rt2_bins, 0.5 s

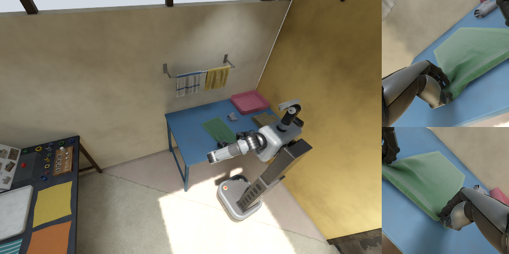R 395 -94 26, 0 -1 -100, 100 8 0, 0, tips 15 39 124, 24 49 125, 6 50 126, -13 47 121. L 396 122 21, 14 -1 -99, -99 0 -14, 19, tips 17 -31 123, 26 -69 124, 6 -65 124, -14 -63 121. Base. Camera -289 944 1469, 56 -34 -75, -48 -88 5

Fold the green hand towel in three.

0 128 128 128 128 128 128 255 128 128 128 128 128 128 128 128 128 128 128 128 128 128 128 128 126 128 200 127 129 129 128 128 128 128 129 128 128 129 128 128 128 128
